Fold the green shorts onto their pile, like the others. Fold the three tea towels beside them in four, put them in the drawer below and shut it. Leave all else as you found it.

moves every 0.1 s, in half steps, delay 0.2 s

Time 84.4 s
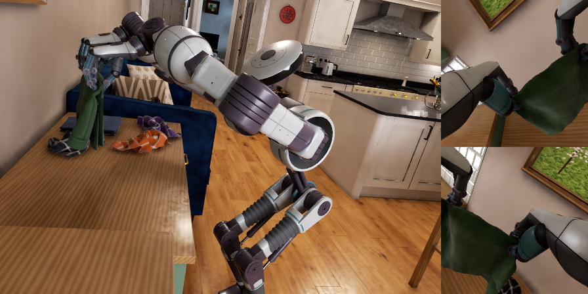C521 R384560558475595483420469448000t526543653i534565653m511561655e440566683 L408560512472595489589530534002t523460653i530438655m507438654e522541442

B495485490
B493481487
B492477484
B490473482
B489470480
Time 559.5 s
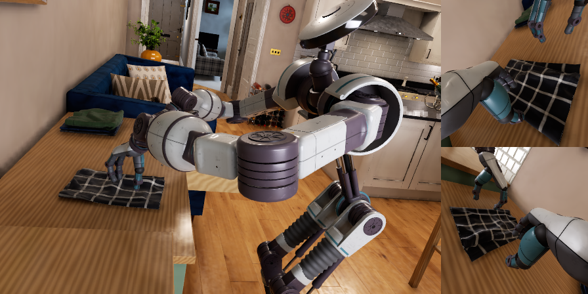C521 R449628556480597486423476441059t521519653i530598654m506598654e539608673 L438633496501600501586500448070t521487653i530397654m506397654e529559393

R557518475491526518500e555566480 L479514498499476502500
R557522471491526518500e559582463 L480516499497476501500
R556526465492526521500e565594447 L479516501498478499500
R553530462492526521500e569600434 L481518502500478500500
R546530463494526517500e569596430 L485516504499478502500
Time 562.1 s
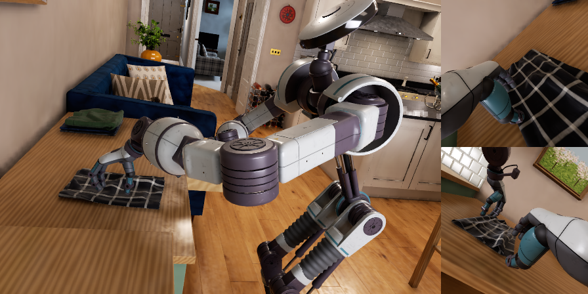C521 R472638541446583488418445482059t521519653i530598654m506598654e543619666 L429640496500600501599500483070t521487653i530397654m506397654e523566400

R500502500e460458509
Re475470505
hold
hold
hold
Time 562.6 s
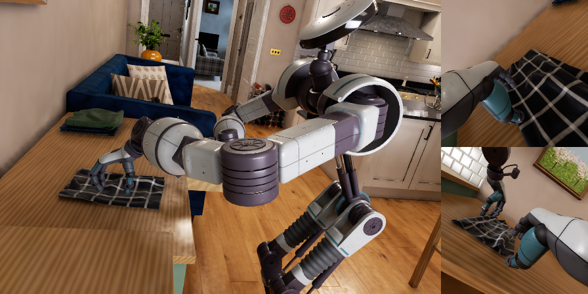C521 R472638541446583488418445482059t521519653i530598654m506598654e535611668 L429640496500600501599500483070t521487653i530397654m506397654e523565400

R500500500
hold
R496506491500504504500 L500506500
R490516475498510513500 L500516500498500499500
R487524464497514519500 L501524498
R483524462498514521500 L499524497
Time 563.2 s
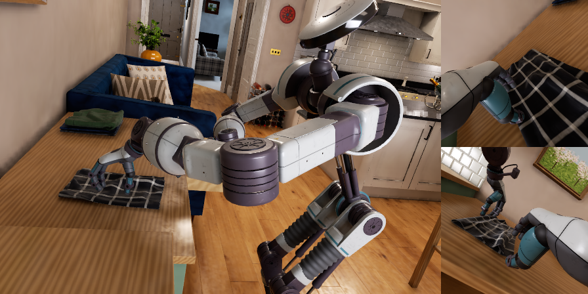C521 R471639540444582489419443484059t521519653i530598654m506598654e535615664 L429641496500600501599500483070t521487653i530397654m506397654e523566400

R488516474498510517500 L501516498e499502502
R496506489 L502506501499500502500
hold
R502500501
hold
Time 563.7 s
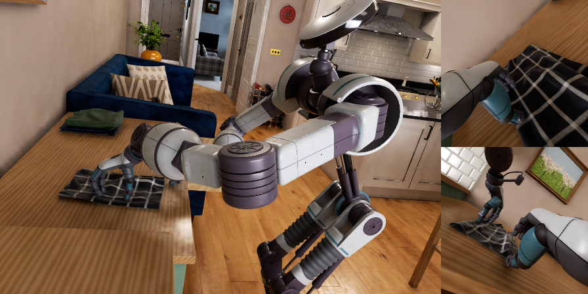C521 R468642534434574493426433491059t521519653i530598654m506598654e536624656 L429645496500600500599500483070t521487653i530397654m506397654e523567401

L498504499
L498506499
L500506500
L500506500
L500508500
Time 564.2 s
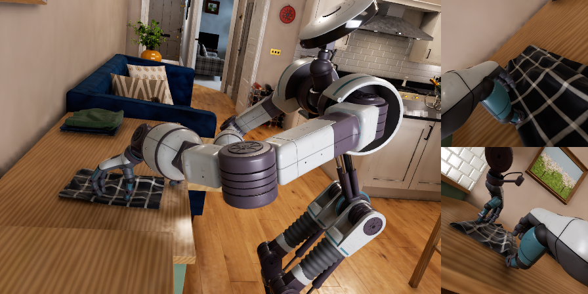C521 R468642534434575493426433491059t521519653i530598654m506598654e536624656 L429646496500600500599500483070t521487653i530397654m506397654e523568401

L500508500
L500508500
L500508500
L502510501
hold
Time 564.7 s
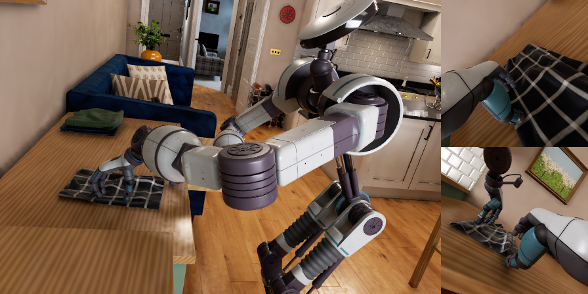C521 R468642534434574493426433491059t521519653i530598654m506598654e536624656 L429647496500600499599500483070t521487653i530397654m506397654e523569401

hold
Lm500500501
hold
Lt501500500
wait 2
R496502500 Lm501499501
R492502498 Li500499500
R488500496
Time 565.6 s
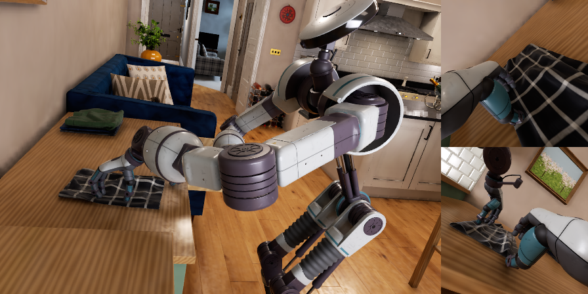C521 R468642534434574493426433491059t521519653i530598654m506598654e536624656 L429647496499600499599501483070t521487653i530397654m506397654e523569401

R485500495
R483502494 Li500499501
R480502495e487496495
R479500496
R479500498 Lm500499501
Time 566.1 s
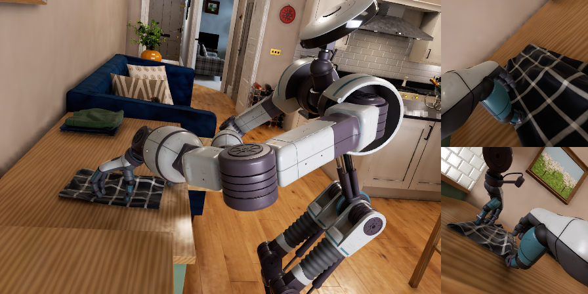C521 R465643533434574493426433491059t521519653i530598654m506598654e534624654 L429647496499600499599501483070t521487653i530397655m506397654e523569401

R479500498
R478500500 L500508500m500498501
R479500505
R482500509 L500510500i500499499
R487500512
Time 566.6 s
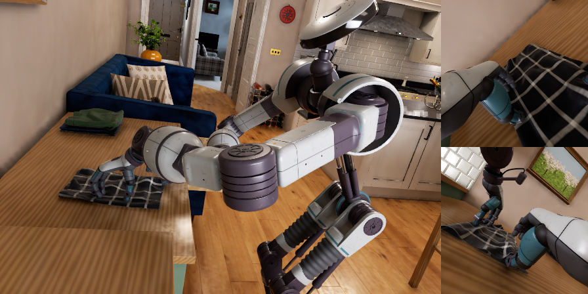C521 R459642533434575493426433491059t521519653i530598654m506598654e532623654 L429647496499600499599501483070t521487653i530397655m506397655e523569401

R491500513
R492500512 L500508500i501500500
R494500508 Li500501500
hold
R499500502 Lt500499501m500497500
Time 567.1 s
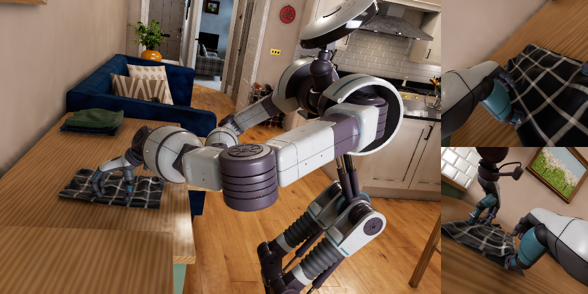C521 R457642535434574493426433491059t521519653i530598654m506598654e532621656 L429647496499600499599501483070t522487653i530396654m506397655e523569401

Re495494502
hold
L500510500
Lt500501499i500501500m500499500
R499502502 Lt500497499i500503500m500501500
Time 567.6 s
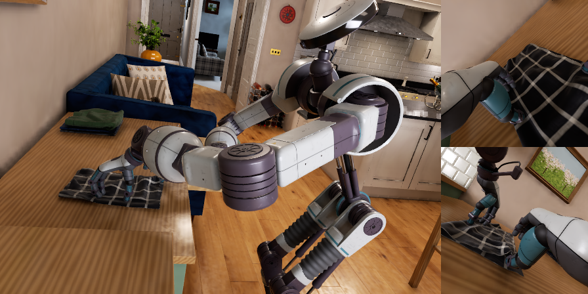C521 R457642536434574493426433491059t521519653i530598654m506598654e532621657 L429647496499600499599500483070t521487654i530397654m506397654e523569401

R497502505 L502508501t500493499i500506500m500502500
R496502509 Lm500503500
R495502511 L503508499t500495500m500503500
R494502513 L501508498i500503500m500503500
R495502515 Lt500499500
R495500518498500499500 Lm500502501
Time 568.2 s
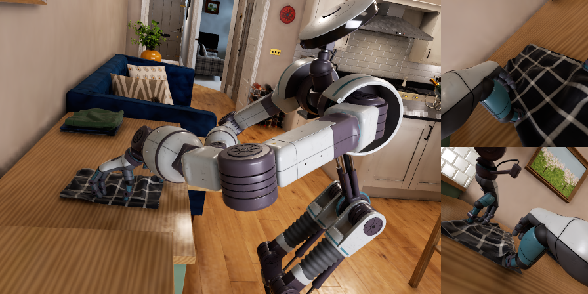C521 R456642538434574493426433491059t521519653i530598654m506598654e533619659 L429647496499600499599501483062t521482653i530401654m506399654e523569401

R495500518
R496500516
R496502516 L503510499m500502500
R496502516
R495502513
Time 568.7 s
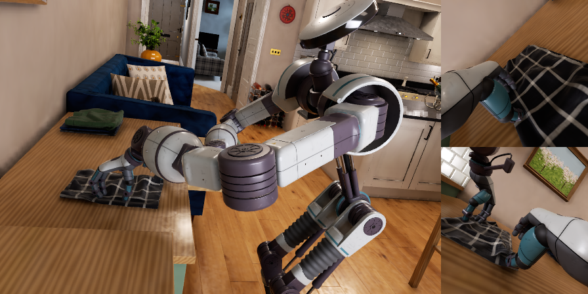C521 R456642542434575492426433492059t521519653i530598654m506598654e535617663 L429647496499600499599501483060t521482653i530403654m506401654e523569401

R497502510
R497502505e497492505
R498500504
Lt500501500
hold
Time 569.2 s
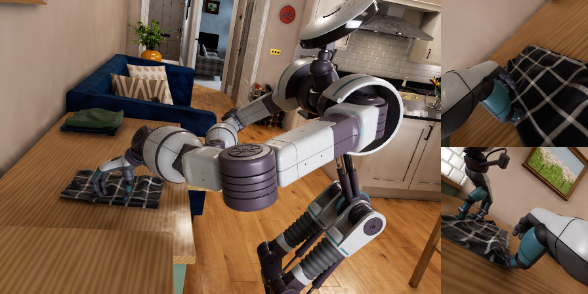C521 R455642545434575492426433492059t521519653i530598654m506598654e535615665 L429647496499600499599501483059t521482653i530403654m506401654e523569401

hold
R500490504501500498500t500497500i500502500m500502500
R502478510502498496500t500494500i500505500m500505500
R501466512502498492500
R496462509502496487500
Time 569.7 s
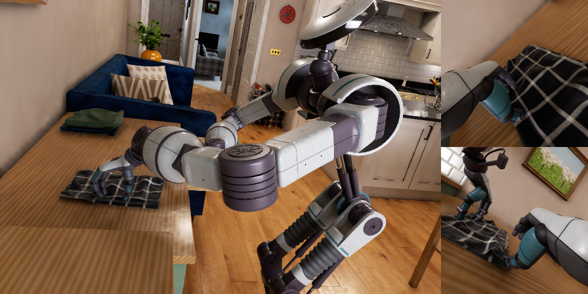C521 R455640546435576492425435491066t521515653i530601654m506602654e535613666 L429647496499600499599501483060t521482653i530403654m506402654e523569401

R480464504504494479500
R468468497506494474500e457454501
R454474488505492471500
R445478486505492471500
R443484485504492470500
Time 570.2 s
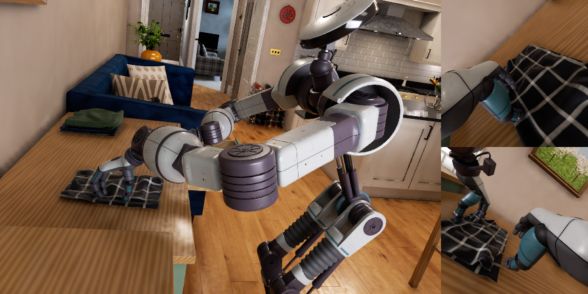C521 R450632546450586492415450485070t521513653i530603654m506603654e527603667 L429647496499600499599501483060t521482653i530403654m506402654e523569401

R445488484504492470500
R446498482506492470500e448472469
R451508478508492471500e447476462
R453520474507492472500e450484457
R454528472507494472500
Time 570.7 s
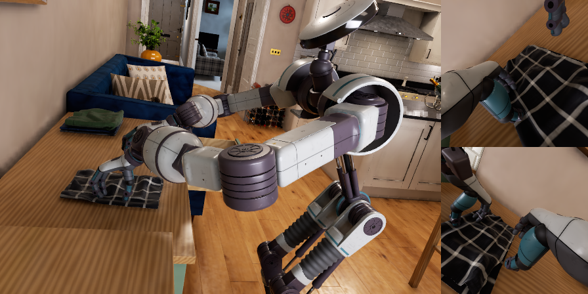C521 R437632542476597495406475476070t521513653i530603654m506603654e514596660 L429647496499600499599501483060t521482653i530403654m506402654e523569401

R455534473506494474500
R462532474505494478500
R471530481504496484500
R480522486503498490500
R490514493
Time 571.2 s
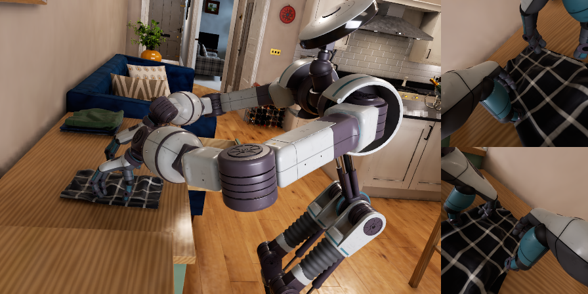C521 R428640535498600500405498470070t521513653i530603654m506603654e504596648 L429647496499600499599501483060t521482653i530403654m506402654e523569401

hold
hold
R499500502500500500500
hold
hold
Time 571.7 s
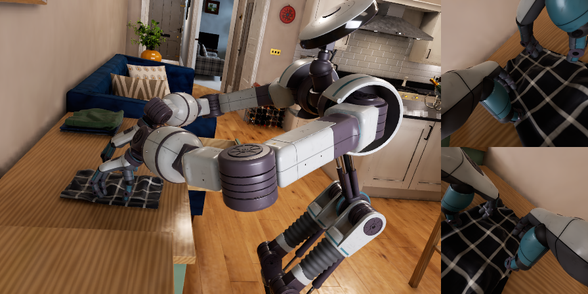C521 R427641534500600500405500470070t521513653i530603654m506603654e503596646 L429647496499600499599501483060t521482653i530403654m506402654e523569401

R498514499
R497526501
R499534502
R497530501e504504500
R498518499
R498506499500500500500
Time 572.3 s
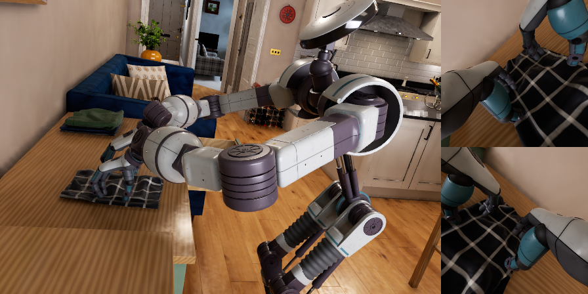C521 R427647535500600500405500470070t521513653i530603654m506603654e504598646 L429647496499600499599501483060t521482653i530403654m506402654e523569401

R500502500
hold
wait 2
R500502500
R500506500
R498510499
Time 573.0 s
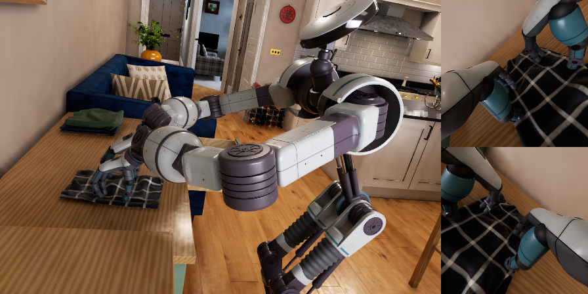C521 R426648535500600500405500470070t521513653i530603654m506603654e504598646 L429647496499600499599501483060t521482653i530403654m506402654e523569401

R498512499
R500512500
R500510500
R500510500t501500500 L503512499
R500512500
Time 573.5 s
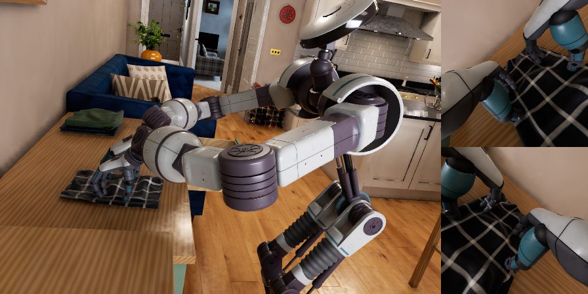C521 R426650535500600500405500470070t521513653i530603654m506603654e504599646 L429647496499600499599501483060t521482653i530403654m506402654e523569401

hold
L500510500
hold
L501512498
hold
Rt502500500
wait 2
Rt501504500i500496500m500497500 Lt501492500i500506500m500503500
Rt501505500i500495500m500495500 L500510500t502479497i500514498m500508499
Ri500495500 Lt503466493i500522496m500512498
Rt500505500i500495500m500495500 Lt503465490i500524494m500514497
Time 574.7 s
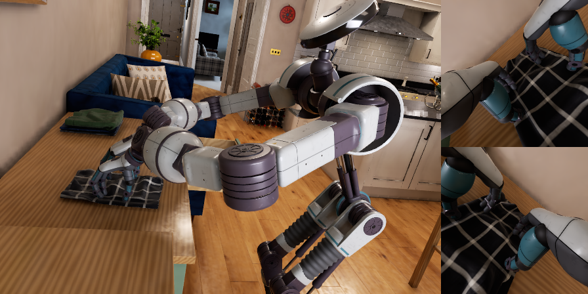C521 R426650535500600500405500470069t521513653i530602654m506602654e504599646 L429647496499600499599501483055t521480653i530405654m506403654e523569401

Rt500505500i500495500m500495500 Lt502475492i499520495m500513498
R499510502i500495500 L501506498t501485496i499514497m500511499
Rt501505500i500495500m500496500 L501506498t501489497i500513497m500508499
Rt501505500i500495500m500496500 L499508497t501487496i500515496m500508499
Ri499495500m500496500 L499510497t501485495i500517495m500508499
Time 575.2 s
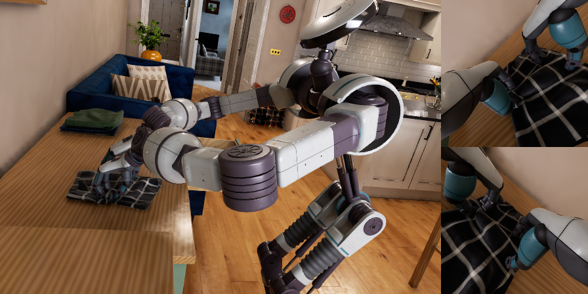C521 R426650534500600500405500470059t521517653i530595654m506596654e504599646 L429648496499600500599501483002t524447646i529426651m506422651e523570401

Rt500505500i499495500m500496500 Lt501484494i499518494m500508499
R499512502501500498500t500505500i499495500m500496500 Lt501482493i499519493m501509498
Rt500505500i500495500m500496500 Lt501481492i499521493m501509497
Rt500505500i500495500m500496500 L499510497t502480492
Rt500505500i500495500m500496500 Lt502479491i500522492m500509497
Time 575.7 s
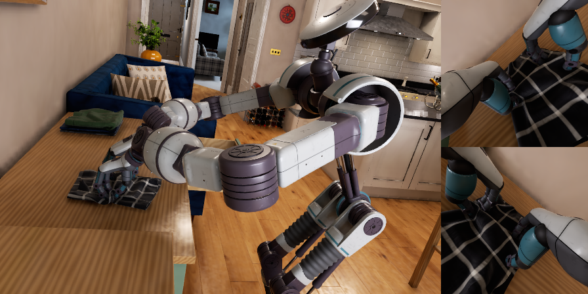C521 R426650534500600500405500469047t521522653i530590655m506589654e504599645 L429648497499600500599501483000t524447648i529427653m506427652e523570401

Rt500505500i500494500m500496500 Lt502478490i501522491
Rt500505500i500494500m500496500 Lt502477490i501523491m500510496
R498512504t500505500i500494500m500496500
Rt500505500i500494500m500496500 L501510498
Rt500505500i499493499m500496500 Lt502476489i499523490
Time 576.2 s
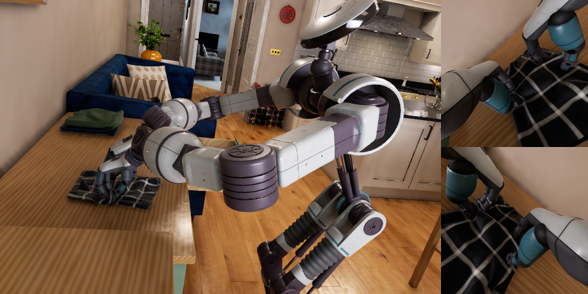C521 R426649534500600500405500469038t521526653i530584655m506584654e504599646 L429647496499600500599501483000t524448649i530428654m506429653e523570401

Rt500506500i499493499m500496500 Li499524490m501510496
R501510503t500506500i499499500m500496501 L499510497
Rt500506500m500496500
Rt500506500i500502500m500495500 Lt503475489
R497512501t500506500m500495500
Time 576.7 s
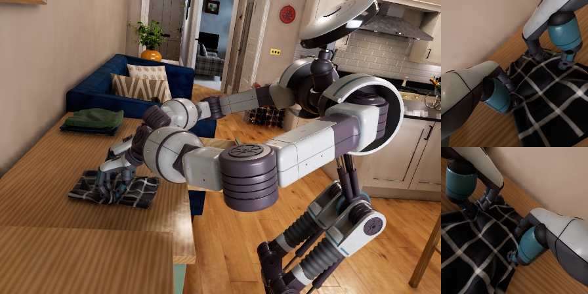C521 R427649534500600500405500469025t521533654i529579655m506578655e504599646 L429647496499600500599501483000t523448649i527428654m506430653e523570401

Rt500507500m500495500 L499510497
Rt500508499m500495500 Li502525490m501510496
R498510504t501508499m500494500
Rt501508499m500494500 Lt503474488
R499512502m500500499 Li501525489m501511495
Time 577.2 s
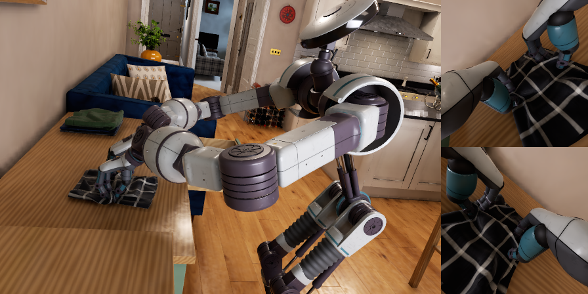C521 R427649534500600500405500469016t521539654i530579654m506572655e504599645 L429647496499600500599501483000t523448650i528428654m506430654e523570401

Rt500505500m500502500
Rt500505500 L501510498
Rt500505500 L500510500i492523490m500510495
Rt500506500 Lt500473487
R497510501t500506499 Lt502473488
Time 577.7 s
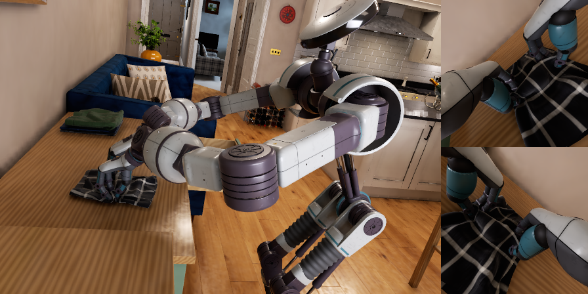C521 R427649534500600500405500469009t521546654i530580655m506571654e504599646 L429647496499600500599501483000t526448650i538431654m507434653e523570401

Rt500507497i500496499m500498499 Li502526489
Rt502521492i500486496m500492497
Rt504532486i500478493m500488495
R499510502t505534484i499478492m501487495
hold
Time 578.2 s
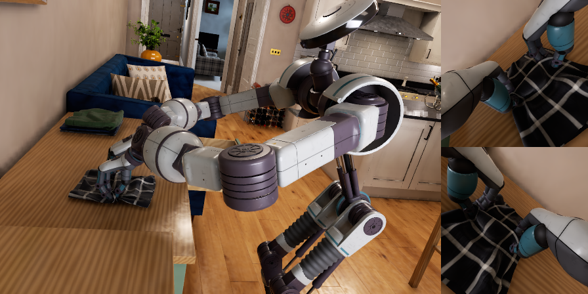C521 R426650534500600500405500469000t521552652i530575654m505571654e504599645 L429647496499600500599501483000t523447650i525428655m506434652e523569401

Ri499480492 Lt503473487
Rm500486494 Li504527489
R501512503
Rt505533483
Lm500507497
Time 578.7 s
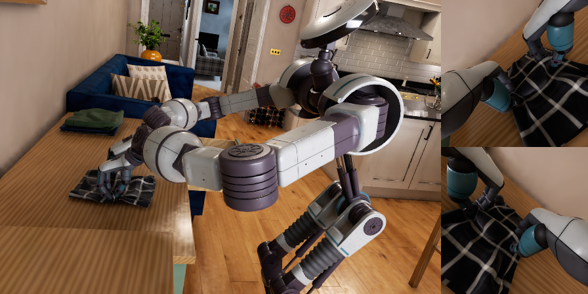C521 R426650534500600500405500469000t521553652i529575654m506571654e504599645 L429647496499600500599501483000t525447650i529428655m506435652e523569401

hold
hold
Li499527488
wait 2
Lt500472487
hold
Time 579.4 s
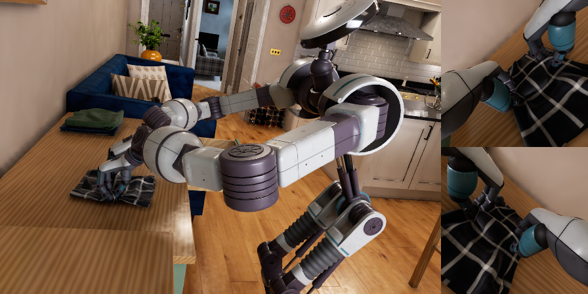C521 R426650534500600500405500469000t521553652i529575654m505571654e504599645 L429647496499600500599501483000t526447650i533429655m506437651e523569401

hold
hold
hold
hold
L499508502
hold
hold
L500510500
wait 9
R499506502 L499504502
R499500502 L501498503
R499492502 L501490503
R501480503 L502480501i495527488
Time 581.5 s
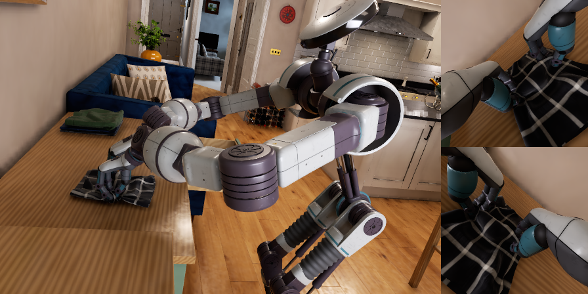C521 R426649534500600500405500470000t521553652i529575654m505571654e504599645 L429647496500600500599500483000t526447651i534428655m506437651e523569401

R502470501 L502470501
R501466498 L502466501501500498500m501505498
R501466498500498500500 L502466501i499528488
R501466498 L502468501
R501470498 L501470503i500529488e496480498
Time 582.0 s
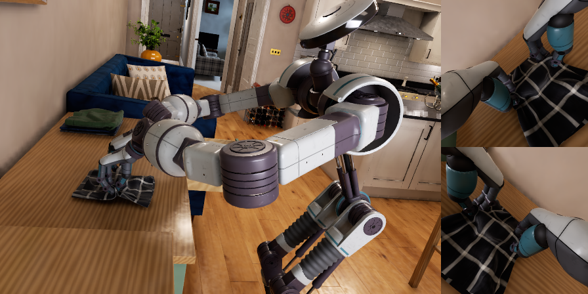C521 R427642534500600500405500469000t521553652i529574654m505571655e503597646 L430640497500600500599500483000t524446651i529427655m506438651e523566400

R501474498 L501474503e496480498
R500482500 L501480503t501472486
R500484500 L500486500t501471486m500505497
L500494500
hold
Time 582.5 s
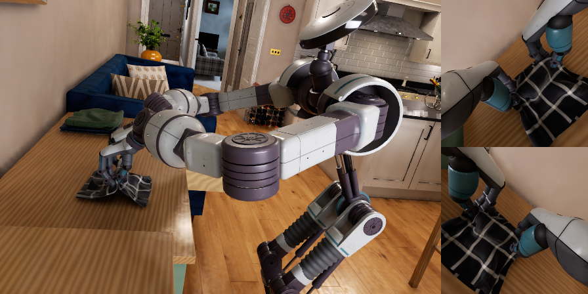C521 R427636534500600500405500469000t521553652i529574654m505571655e502594646 L430633497500600500599500483000t525447651i529428656m506438651e523562399

Li499529487m501506497
hold
hold
Lm500506497
hold
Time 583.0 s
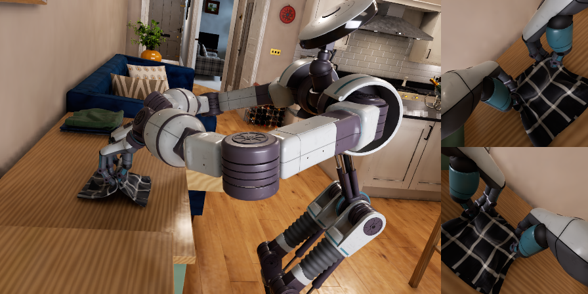C521 R427636534500600500405500469000t521553652i529574654m505571655e502594646 L430633497501600500599499483000t527447651i534428656m507439652e523562399

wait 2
R500492500 L500494500
R498484499500498500500e495486502 L500486500500498500500
R498472499 L500474500
R500464500500498500500 L502464501
R502456501498498499500 L502456501500498500500
R500450500498496499500 L504452502
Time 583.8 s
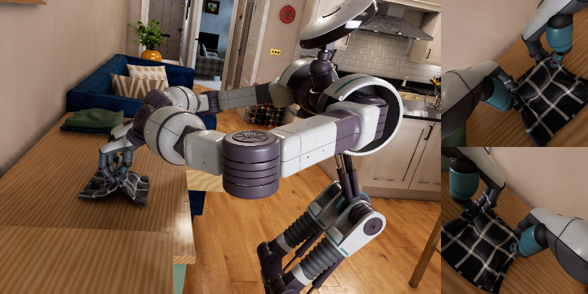C521 R426632534500600500405500468000t521553652i529574654m505571655e501591646 L430629497501600500599499484000t527447651i534428656m506439651e523560399

R500450500501496498500 L504452502500498500500e499472497
R500450500 L504452502500498500500e499470497
R501450498500496500500 L504450500e498470499
R503450499 L508450502500498500500
R508448502500496500500e494472504 L512448504500496500500
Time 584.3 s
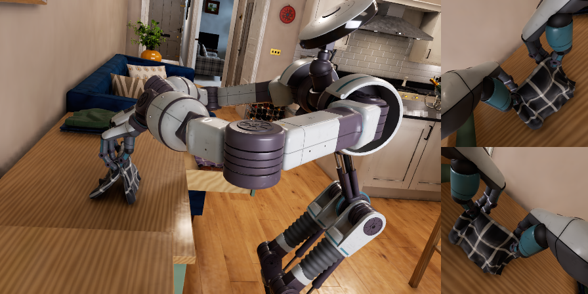C521 R427618534500600500406500465000t521553652i529574654m505571655e498586646 L431616497500600500599500486000t527447651i534428656m506439651e523554398

R514448503500496500500e495472506 L516450504
R517450502500496500500e496476507 L519450503500496500500
R521458504501496498500e497482505 L525456504
R523462503e500484509 L527462505
R527470505500498500500e502486510 L530470504499498497500
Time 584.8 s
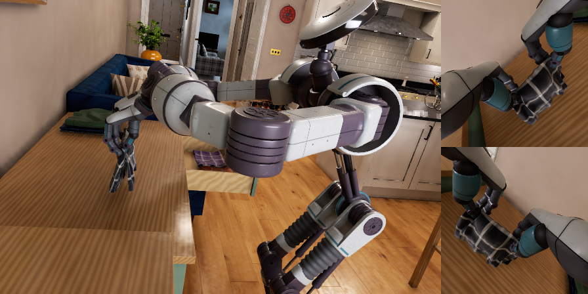C521 R429606534500600500408500462000t521553652i529574654m505571655e497580648 L435604498500600500599500489000t527447651i534428656m506439651e524547397

R533478505500498500500 L537478507
R539480506 L542478510500498500500
R544484506501498498500 L545484509500498500500
R541488507501498498500 L542488505
R533494505 L531492505
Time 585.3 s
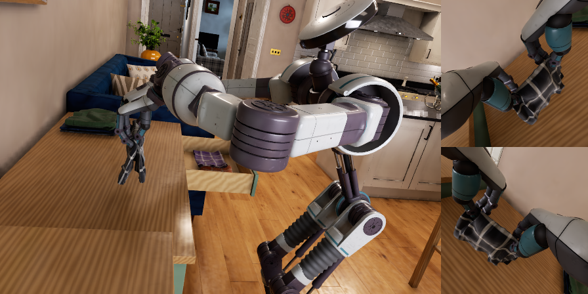C521 R438599536500600500408500460000t521553652i529574654m505571655e499578651 L444597500500600500600500491000t527447651i534428656m506439651e526544395

R523498503 L522496505
R511498501 L512500504
hold
R500500500
hold
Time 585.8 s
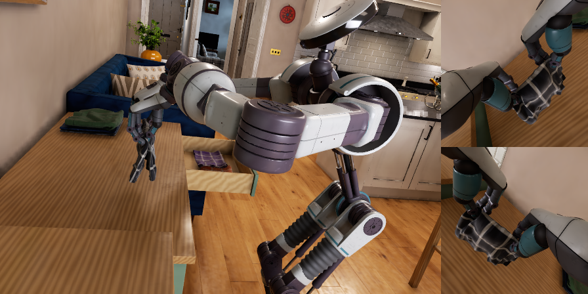C521 R444597537501600500409501459000t521553652i529574654m505571655e500578653 L451595501500600500600500491000t527447651i534428656m506439651e527544393

hold
hold
hold
hold
B499500500
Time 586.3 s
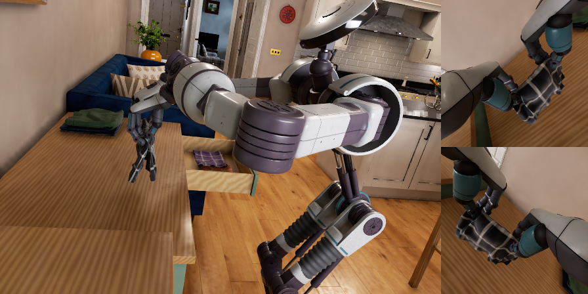C521 R444597537501600500409501459000t521553652i529574654m505571655e500578653 L451595501501600500600499491000t527447651i534428656m506439651e527544394

B493497500
B482491500
B469485500
B458481500
B449477500
